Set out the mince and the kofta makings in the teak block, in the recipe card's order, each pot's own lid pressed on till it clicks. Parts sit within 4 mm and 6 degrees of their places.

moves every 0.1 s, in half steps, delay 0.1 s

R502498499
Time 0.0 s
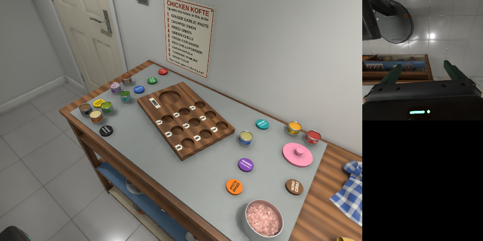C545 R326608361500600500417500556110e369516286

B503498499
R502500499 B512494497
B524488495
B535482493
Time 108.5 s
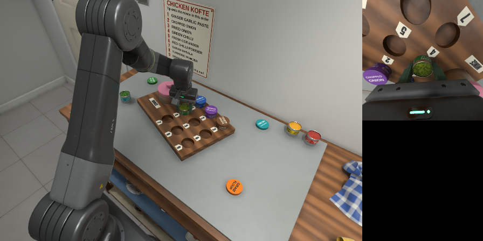C545 R505663428504599516403500526058e466542362

hold
hold
hold
R499478498
R497454499
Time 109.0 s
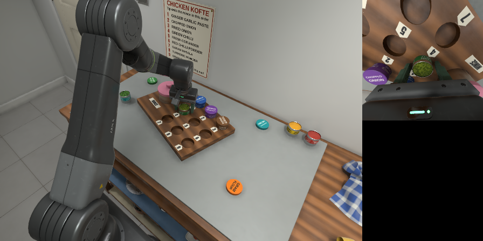C545 R505662428505599516403500526063e465541361

R491424509502500499500
R483410525504500498511
R465418550504500500500
R451440572504500500500
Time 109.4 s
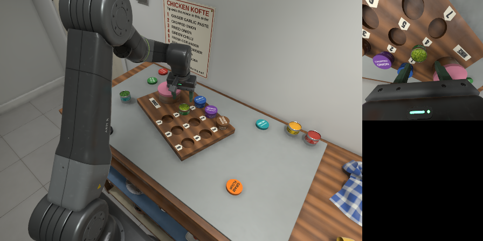C545 R501645434505598518403500526063e461536356

R442464587505500498500
R439478590507500497500
R438490591508500499500
R438496591508500499500
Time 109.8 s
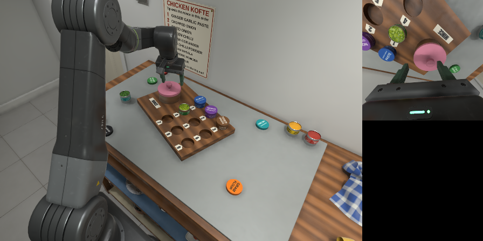C545 R487640456507597523404501526074e455540363

R437500594508500499500
R437500594508500499500
R438504593508500499500
R438510591508500499500
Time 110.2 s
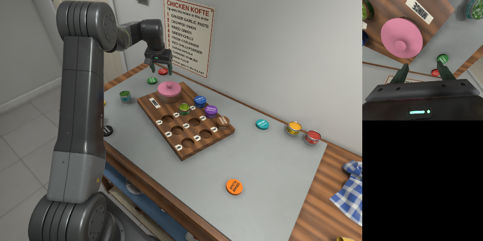C545 R476641474508596527404501526074e448551374

R440524588508500499500
R444540582508500499500
R455564566506500499500
R467580550506500499500
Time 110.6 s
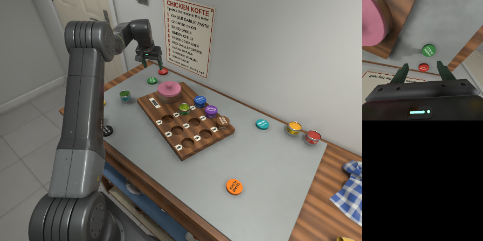C545 R464649492509595531404501527074e442567386

R484572527
R493552510
R499526498
hold
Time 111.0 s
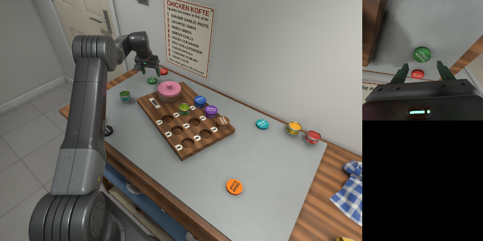C545 R461662496509594533404500527074e441575390

hold
R501498497
R501502497
R501516497
R501530497
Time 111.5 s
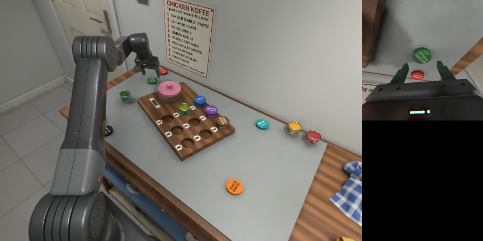C545 R461663496509594533404500527074e441575391

R501536497
R501530497500500500469
R501520497
R501510497
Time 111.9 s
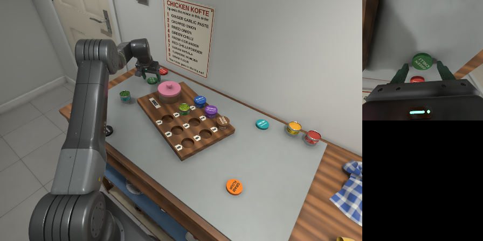C545 R462670496509594532404500527074e441579392

hold
hold
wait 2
R501492497
R501486497
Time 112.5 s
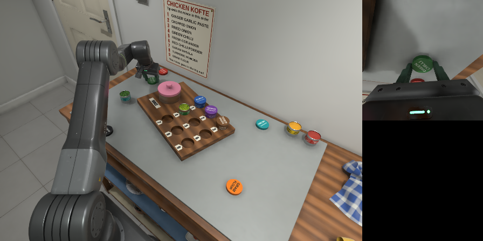C545 R462671496509594532404500527055e441579392

R501474497
R499466498
R499462498
R501466497
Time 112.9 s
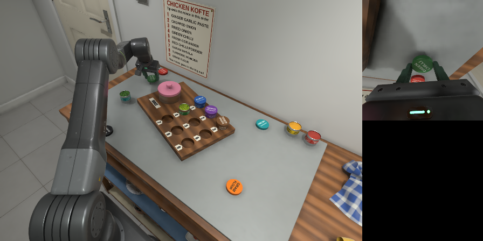C545 R462665496509594533404500527055e441576391

R501476497
hold
hold
hold
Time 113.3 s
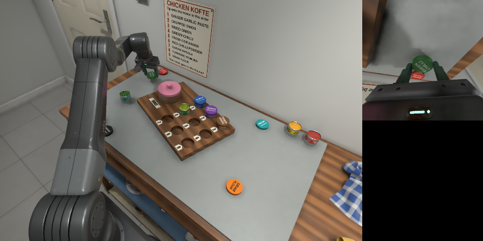C545 R462662496509594532404500527055e441575391

R501480493
R507460486
R520440467
R536434447
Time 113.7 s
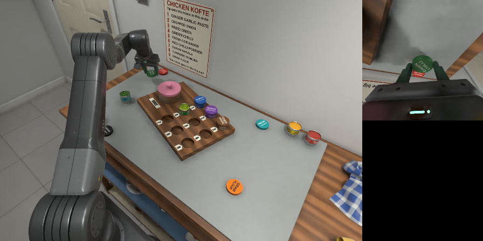C545 R463655493509594533404500527055e442569387

R545438430
R549450419
R554462415
R556468414
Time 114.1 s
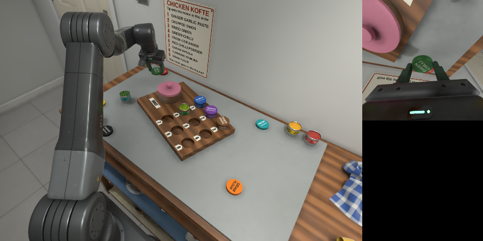C545 R475643474509594533404500526055e447551375

R557472411
R557474411
R557474411
R557474411
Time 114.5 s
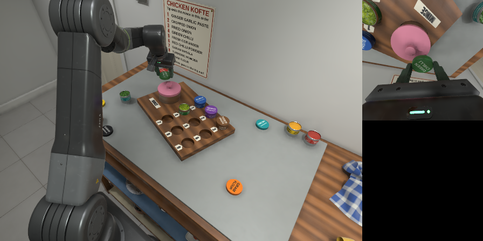C545 R486639458509594533404500526055e452539362

R557478411
R559486411
R557502411
R554518415
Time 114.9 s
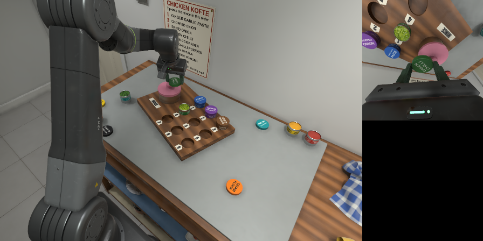C545 R499637437509594533404500527055e457531350

R545546430
R534566448500500500500
R519566470
R507548486
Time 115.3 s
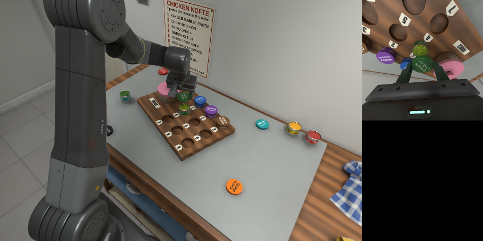C545 R505648428509594533404500526055e462532350

R500524496
R498506496
hold
hold
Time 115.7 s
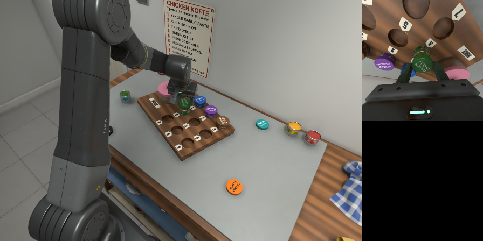C545 R505652428509594533404500526055e463533352

R500512500
R500524500
R500530500
R499526498
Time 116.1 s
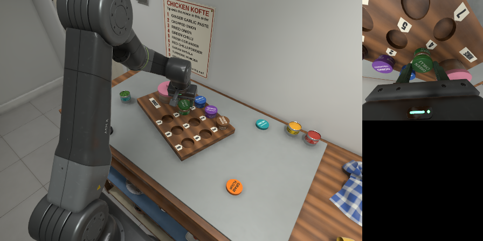C545 R505657428509594533404500527055e463535354

R499522498
R499520498
R501514497
R499512498
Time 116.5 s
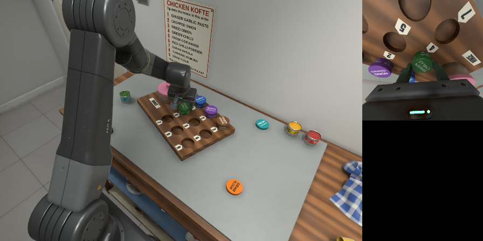C545 R505659428510594533404500526055e464536356

R499500498
R499490498
R499488498
hold
